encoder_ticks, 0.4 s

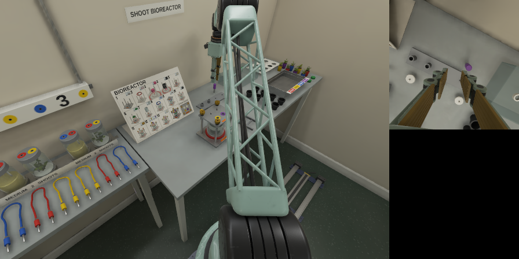R joints 43 60 52 0 69 118, 783 -700 144, -2 2 -100, 33 -94 -3, 37. Torso joints 154. Base. Camera 41 155 738, 54 -48 -69, -67 -74 0
2537,2731,2642,2050,2837,3386,37,154,0,0,2048

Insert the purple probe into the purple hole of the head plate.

2541,2798,2520,2045,2875,3378,37,155,0,0,2048
